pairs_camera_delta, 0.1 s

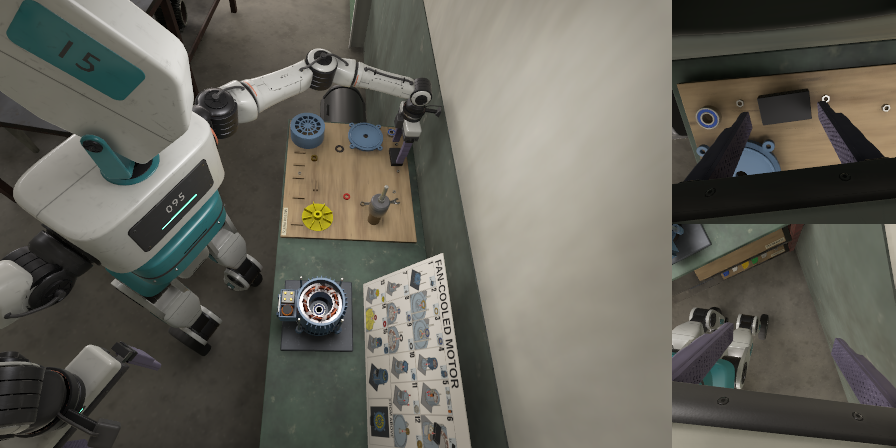R -347 287 562, -9 46 88, -51 74 -44, 128. L 222 -265 1249, -10 46 88, 5 89 -46, 86. Base. Camera 1019, 9 -46 -88

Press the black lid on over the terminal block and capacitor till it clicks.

R: position x=+0 y=+0 z=+0 | L: position x=-1 y=+9 z=+14 rotation rx=+0.0 ry=+0.1 rz=+0.0
